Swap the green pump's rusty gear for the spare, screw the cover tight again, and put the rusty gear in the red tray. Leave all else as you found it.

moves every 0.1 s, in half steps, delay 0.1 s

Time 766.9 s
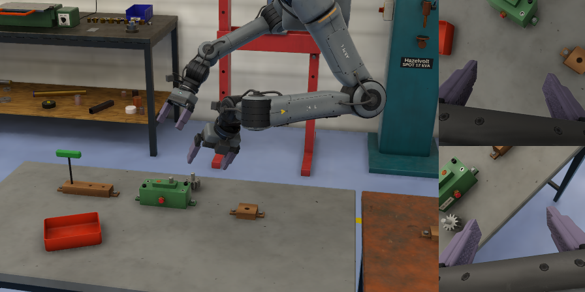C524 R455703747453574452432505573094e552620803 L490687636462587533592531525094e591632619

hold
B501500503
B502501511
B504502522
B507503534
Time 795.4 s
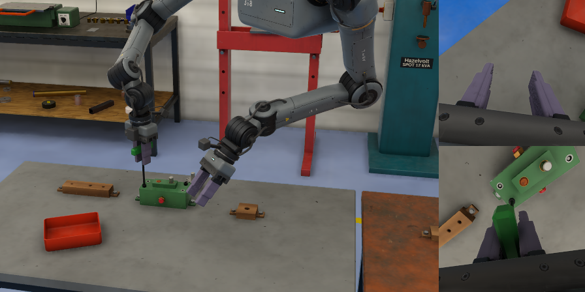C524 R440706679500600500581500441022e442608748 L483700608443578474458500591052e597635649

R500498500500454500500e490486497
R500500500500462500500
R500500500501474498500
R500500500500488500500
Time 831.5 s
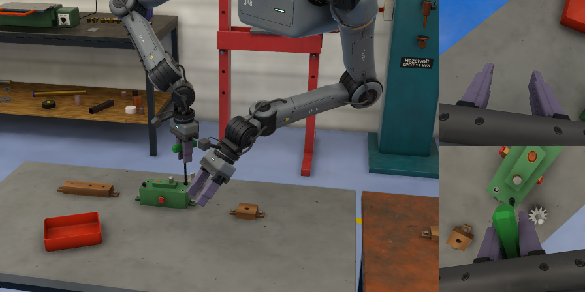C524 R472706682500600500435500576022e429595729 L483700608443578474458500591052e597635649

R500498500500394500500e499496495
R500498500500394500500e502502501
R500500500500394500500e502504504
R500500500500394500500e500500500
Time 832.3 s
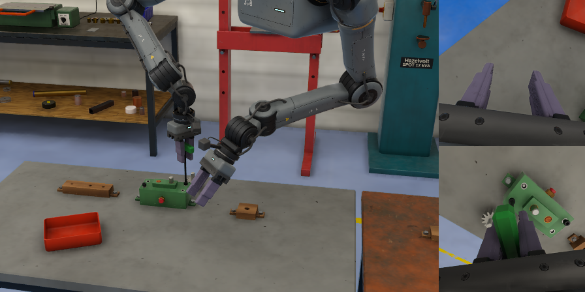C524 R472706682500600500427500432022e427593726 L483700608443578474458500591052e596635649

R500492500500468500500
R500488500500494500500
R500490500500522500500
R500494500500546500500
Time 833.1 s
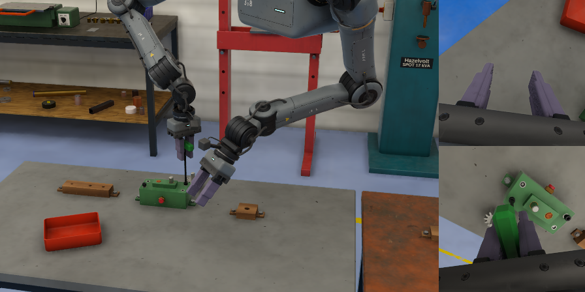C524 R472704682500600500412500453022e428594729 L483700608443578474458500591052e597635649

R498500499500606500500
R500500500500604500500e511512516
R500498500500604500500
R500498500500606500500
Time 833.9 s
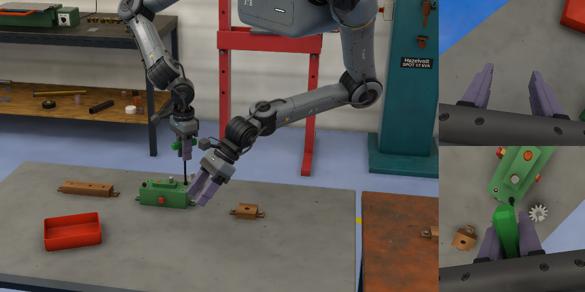C524 R472704682500600500458500591022e434601739 L483700608443578474458500591052e596635649

R500498500500606500500
R498498499500606500500
R500500500500606500500
R502500501500606500500
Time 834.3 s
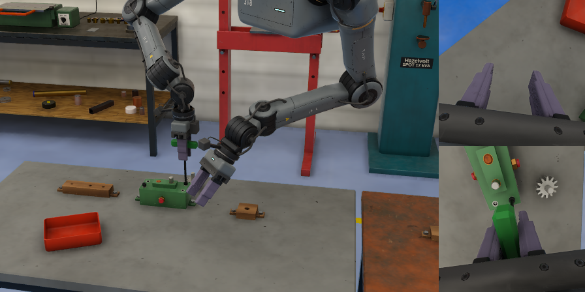C524 R472704682500600500538500593022e437604742 L483700608443578474458500591052e596635649

R500500500500606500500
R500500500500604500500e509510508
R500500500500604500500
R500498500500606500500
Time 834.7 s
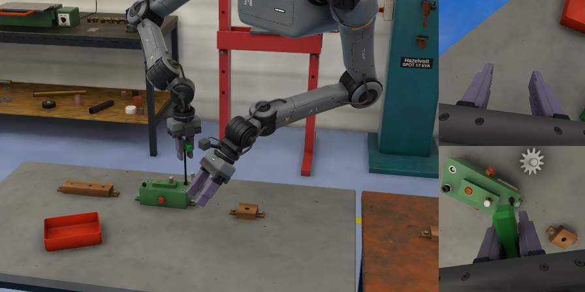C524 R473704682500600500593500537022e440607745 L483700608443578474458500591052e596635649

R502498501500606500500
R500500500500606500500
R498500499500606500500e512510507
R500500500500602500500
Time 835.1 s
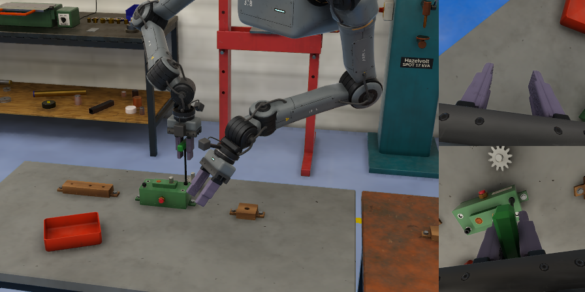C524 R473704682500600500590500457022e444610748 L483700608443578474458500591052e597635649

R500498500500584500500
R503500499500560500500
R501504498500530500500
R498506499500510500500
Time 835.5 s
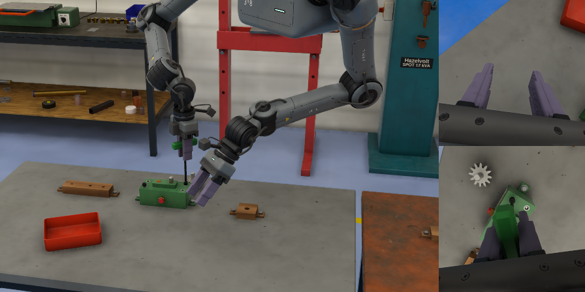C524 R473704682500600500547500412022e446612749 L483700608443578474458500591052e597635649

R499506502
R500506500
R500504500
hold
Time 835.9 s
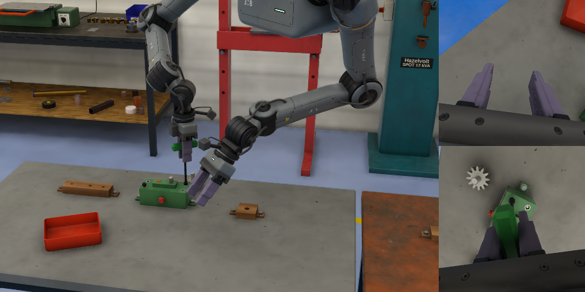C524 R473706682500600500543500410022e447613749 L483700608443578474458500591052e597635649

hold
R500500500500476500500
R500500500500450500500
R500498500500426500500e485486491
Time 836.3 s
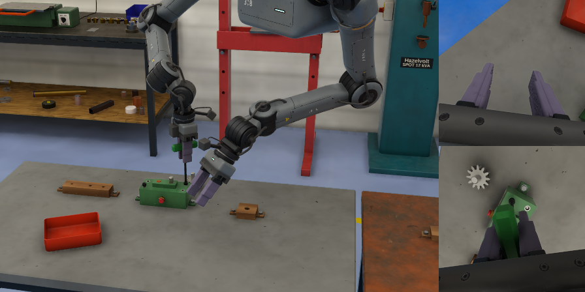C524 R473706682500600500550500413022e447613749 L483700608443578474458500591052e597635649

R500498500500406500500
R500498500500398500500
R500500500500396500500
R500500500500396500500
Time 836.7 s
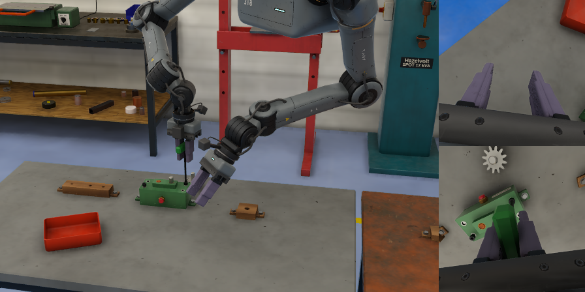C524 R472706682500600500593500463022e444610747 L483700608443578474458500591052e596635649

R500498500500396500500e481486484
R500498500500394500500
R500498500500396500500
R500498500500396500500
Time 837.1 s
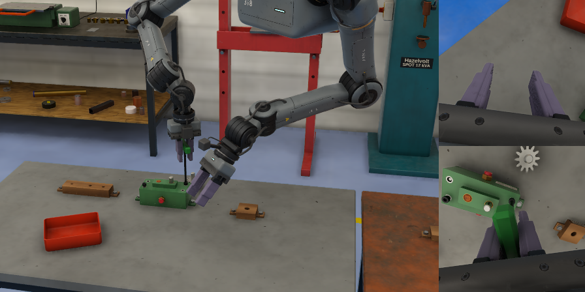C524 R472706682500600500591500541022e440607745 L483700608443578474458500591052e597635649

R500500500500396500500e483484481
R500500500500396500500
R500498500500396500500
R500498500500394500500
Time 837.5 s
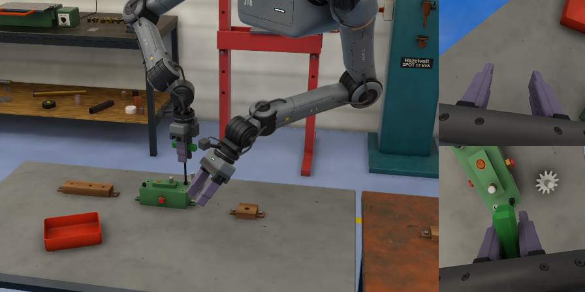C524 R472706682500600500534500594022e437604741 L483700608443578474458500591052e596635649

R500498500500394500500
R500498500500396500500e484484479
R500498500500396500500
R500498500500396500500
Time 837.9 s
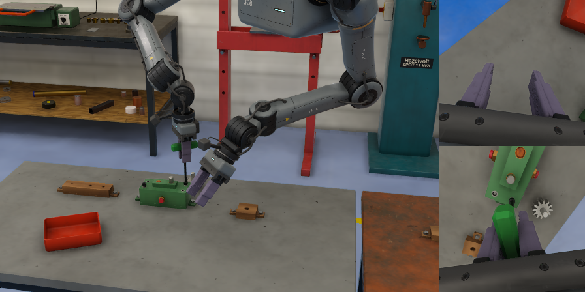C524 R472706682500600500455500589022e434601738 L483700608443578474458500591052e596635649

R500498500500396500500
R500498500500396500500e485482475
R500500500500394500500
R500500500500394500500
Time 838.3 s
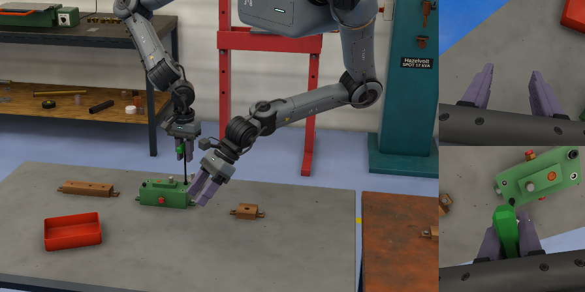C524 R472706682500600500405500530022e430597733 L483700608443578474458500591052e597635649

R500498500500396500500
R500498500500396500500e487480471
R500498500500400500500e493490484
R500498500500418500500
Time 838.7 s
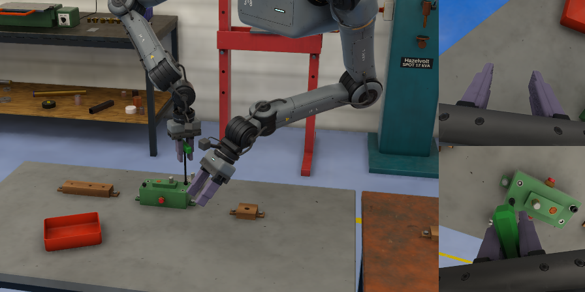C524 R472706682500600500413500451022e428593727 L483700608443578474458500591052e597635649

R500498500500442500500
R500494500500468500500
R500488500500494500500
R500490500500522500500
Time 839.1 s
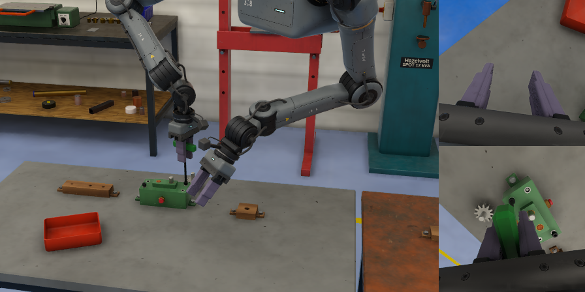C524 R472705682500600500444500417022e427592725 L483700608443578474458500591052e597635649

R499494502500546500500
R499498502500574500500
R500500500500596500500
R500500500500604500500
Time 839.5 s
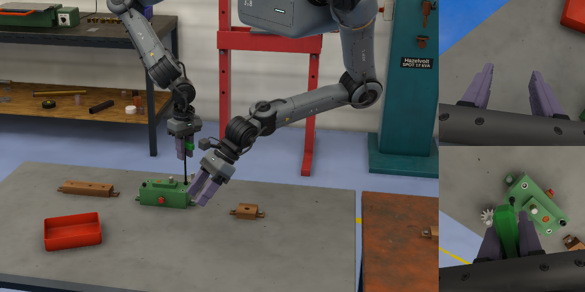C524 R472704682500600500419500441022e428593729 L483700608443578474458500591052e597635649

R500500500500606500500
R498500499500606500500
R498498499500604500500
R500498500502606501500
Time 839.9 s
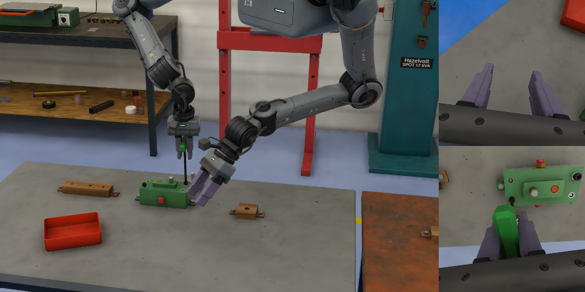C524 R472704682500600500402500518022e431597734 L483700608443578474458500591052e597635649

R500500500502606501500
R500500500500606500500e511510513
R500500500500606500500
R500500500500606500500
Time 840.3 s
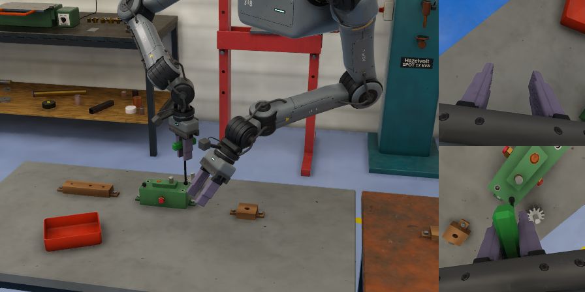C524 R472704682500600500446500584022e434601738 L483700608443578474458500591052e597635649

R502500501500606500500
R500498500500606500500
R500498500500604500500
R500500500500604500500e511510509
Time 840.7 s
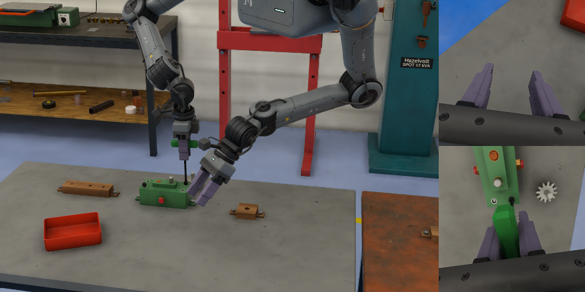C524 R472704682500600500524500597022e437604742 L483700608443578474458500591052e596635649

R500500500500606500500
R500498500500606500500
R502500501500606500500
R500500500500606500500
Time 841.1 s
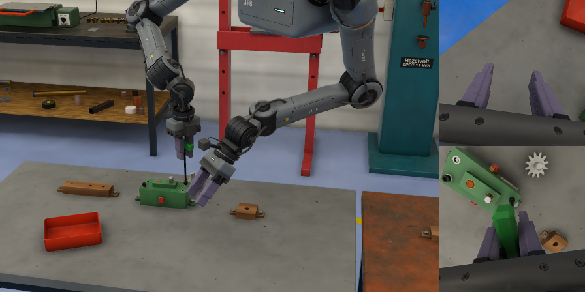C524 R472704682500600500587500550022e440607745 L483700608443578474458500591052e597635649

R500500500500606500500e510508506
R500500500500606500500
R500498500500606500500
R500498500500606500500
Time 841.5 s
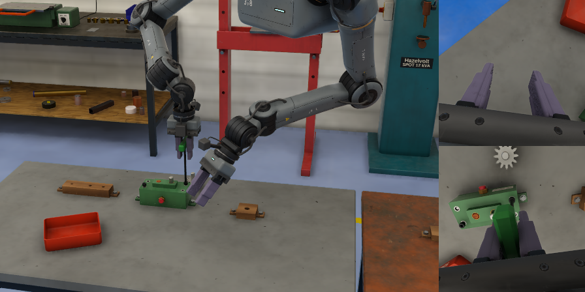C524 R472704682500600500596500471022e443609747 L483700608443578474458500591052e597635649

R500500500500602500500
R500500500500582500500
R500500500500560500500
R500504500500532500500
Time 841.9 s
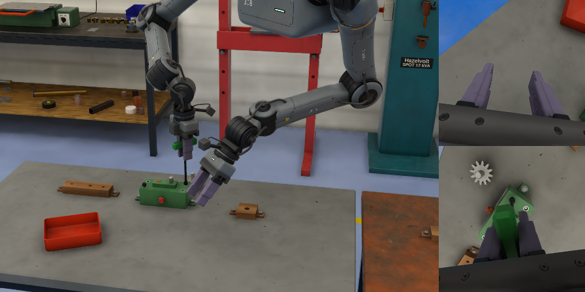C524 R473704682500600500551500414022e447612750 L483700608443578474458500591052e596635649

R501506498
R499506497
R500506500
R500504500
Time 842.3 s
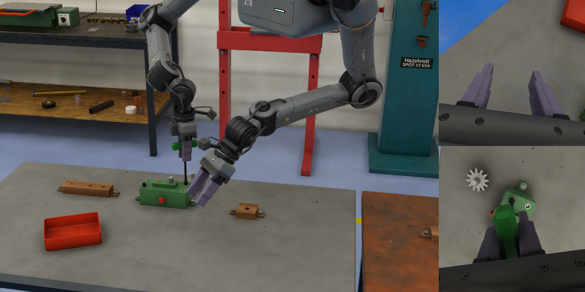C524 R473705682500600500538500407022e448613750 L483700608443578474458500591052e596635649

R500502500500500500500
R500500500
hold
R500498500500496500500
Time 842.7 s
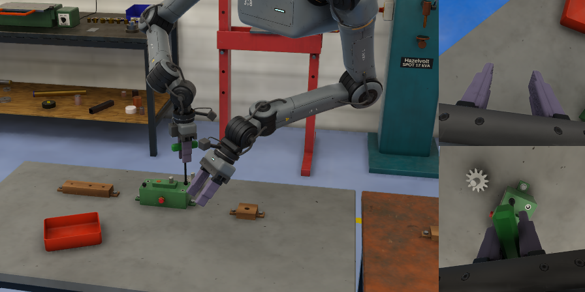C524 R473706682500600500538500408022e448613750 L483700608443578474458500591052e596635649

R500498500500478500500e490492497
R500500500500454500500
R500500500500426500500
R500498500500404500500
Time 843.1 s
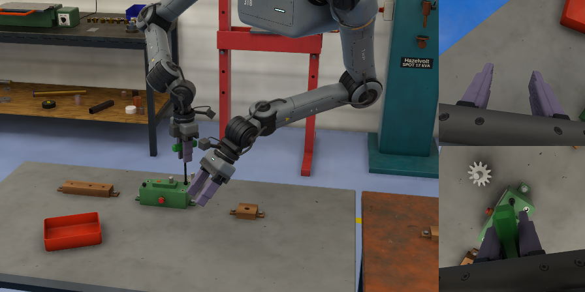C524 R473706682500600500560500420022e446612749 L483700608443578474458500591052e596635649

R500498500500396500500
R500498500500396500500e480484486
R500498500500396500500
R500498500500394500500
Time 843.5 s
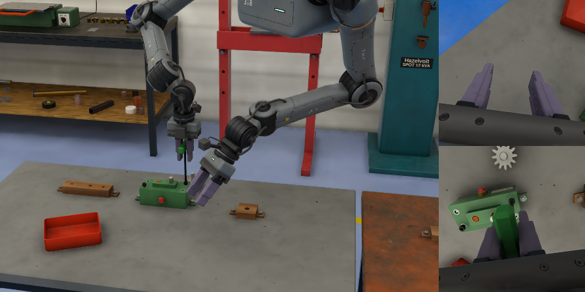C524 R472706682500600500599500487022e443609747 L483700608443578474458500591052e596635649

R500498500500394500500
R500498500500394500500
R500500500500394500500e482486483
R500500500500396500500
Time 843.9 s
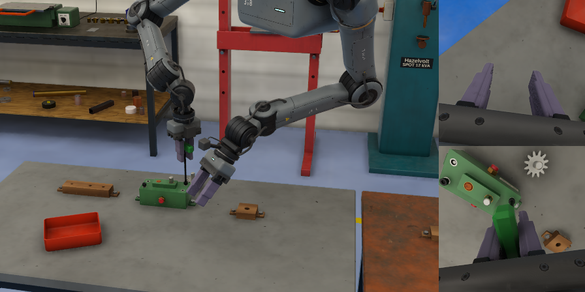C524 R472706682500600500577500563022e440607745 L483700608443578474458500591052e596635649

R500498500500396500500
R500498500500394500500
R500498500500394500500e484484479
R500500500500394500500
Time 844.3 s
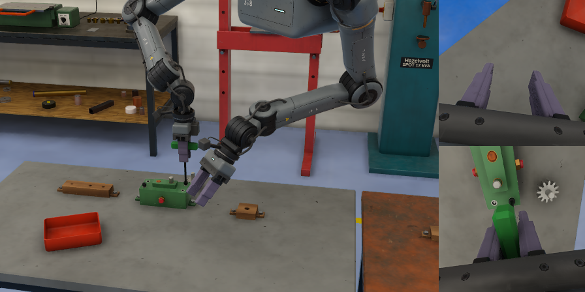C524 R472706682500600500507500600022e436604741 L483700608443578474458500591052e597635649

R500500500500394500500
R500498500500394500500
R500498500500396500500e486484477
R500498500500396500500
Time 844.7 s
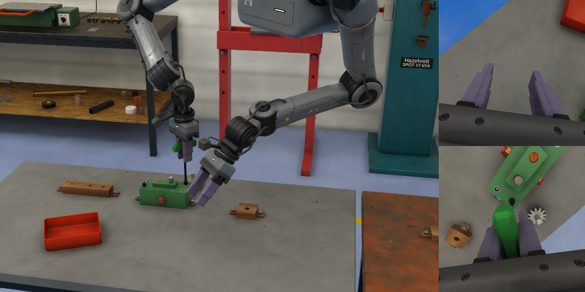C524 R472706682500600500433500574022e433600737 L483700608443578474458500591052e596635649

R500498500500394500500
R500500500500394500500
R500500500500394500500e486482473
R500498500500394500500
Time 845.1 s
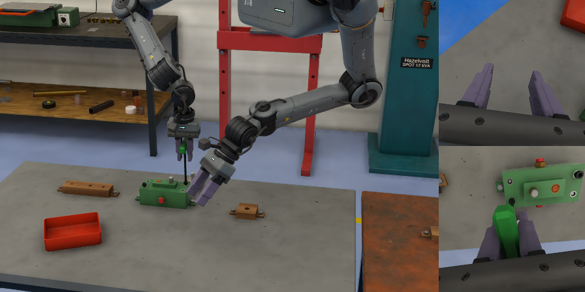C524 R472706682500600500400500502022e430597732 L483700608443578474458500591052e597635649

R500498500500396500500
R500498500500400500500
R500498500500416500500e499496495
R500498500500440500500
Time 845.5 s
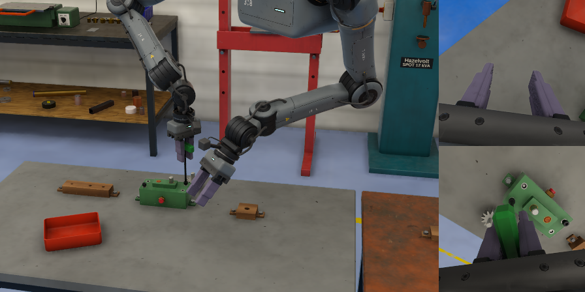C524 R472706682500600500427500431022e427593727 L483700608443578474458500591052e597635649

R500494500500468500500
R500488500500494500500
R500490500500522500500
R499494502500548500500
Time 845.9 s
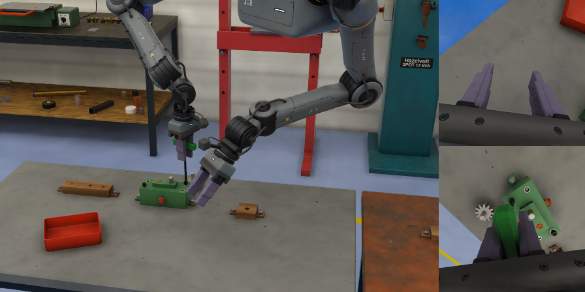C524 R473704682500600500440500420022e427592727 L483700608443578474458500591052e596635649

R500498500500574500500
R500500500500596500500
R500500500500604500500
R499500502500604500500
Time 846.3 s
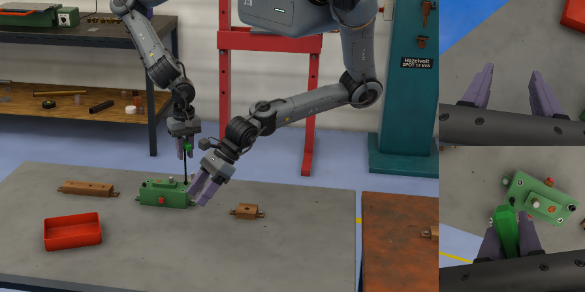C524 R473704682500600500405500469022e429595731 L483700608443578474458500591052e596635649

R497500501502606501500
R498498499502606501500e509514512
R500498500500606500500
R502500501500606500500
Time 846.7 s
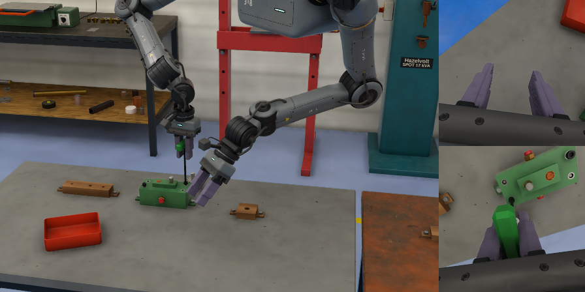C524 R472704682500600500412500548022e432599736 L483700608443578474458500591052e596635649

R502500501500606500500
R499500497500604500500e511510513
R500500500500604500500
R500498500500606500500
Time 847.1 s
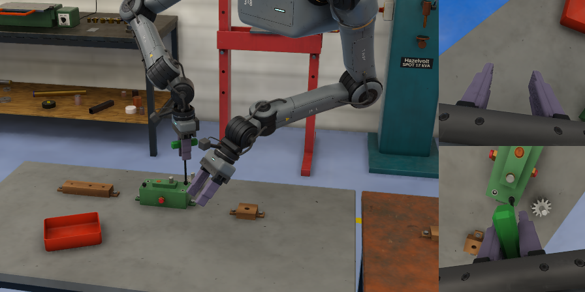C524 R472704682500600500474500597022e435602740 L483700609443578474458500591052e597635649

R502498501500606500500
R500500500500606500500
R500500500500606500500e510510506
R500500500502606501500
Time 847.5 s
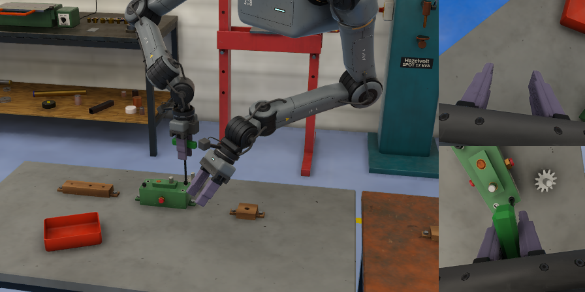C524 R472704682500600500553500585022e438605744 L483700608443578474458500591052e596635649

R498498499500606500500
R500500500500606500500
R500500500500604500500
R501500498500606500500
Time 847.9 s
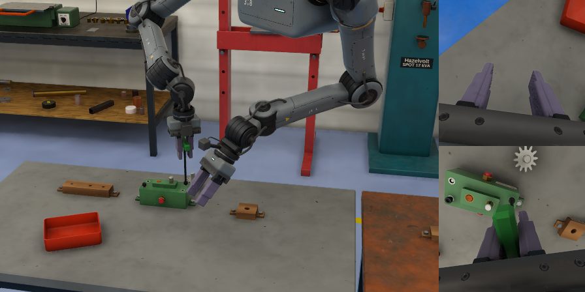C524 R472704682500600500598500519022e441607746 L483700609443578474458500591052e597635649

R500498500500606500500e512510507
R500498500500606500500
R500500500500606500500
R500500500500602500500
